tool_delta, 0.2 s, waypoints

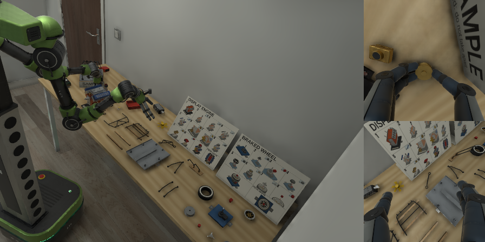R -40 893 1259, 64 77 6, 9 0 -100, 126, tips 0 -75 146, 12 74 147, -12 74 147. L -486 1138 1764, 0 100 0, 19 0 98, 25, tips 0 22 144, 12 -20 146, -12 -20 146. Base. Camera 1153, 10 60 80, 99 -16 0

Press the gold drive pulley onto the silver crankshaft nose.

R500500500t500500500i500500500m500500500 L501500495500500500485t500486495i500513496m500512496 B500500500
